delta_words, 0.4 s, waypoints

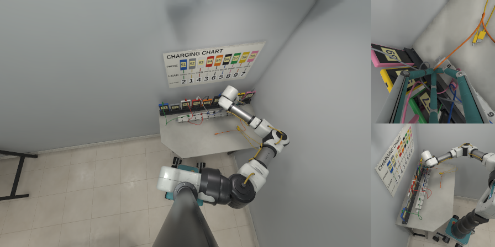R 401 996 536, 43 89 17, -80 46 -38, 0, tips 0 -4 200, 5 5 200, -2 4 200. Base. Camera 1079, 0 93 36, 100 0 0

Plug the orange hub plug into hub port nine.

R left 4 down 1 near 7 tipnear 1 tipleft 5 open 23t500518492i478486489m520486490 B500500500
